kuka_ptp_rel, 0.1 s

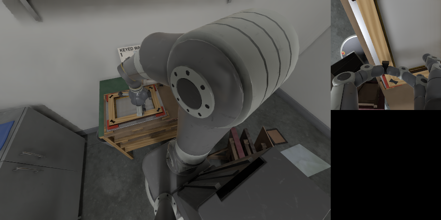R joints 12 -5 20 130 -16 64 22, 416 51 102, -1 -1 -100, 85 -52 0, 5, tips 0 -17 158, 30 97 175, 0 12 160, -30 95 176. Torso joints 624. Base. Head -29 56. Camera 17 122 663, 48 -28 -83, -49 -87 0

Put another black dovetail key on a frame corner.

PTP_REL {A1 -1.99, A2 2.30, A3 2.14, A4 -2.22, A5 -0.87, A6 0.13, A7 8.63}
GRIP(0.0)
